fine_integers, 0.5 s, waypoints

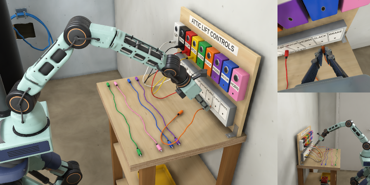R 747 -174 92, 62 0 -79, 0 -100 0, 13. Base. Camera 159 -1032 823, 27 79 -55, 95 -32 0
74656,-17397,9156,29692,86,10237,1257,0,0,0

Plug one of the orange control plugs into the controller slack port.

74863,-17412,9206,29678,23,10239,0,11,1,-1
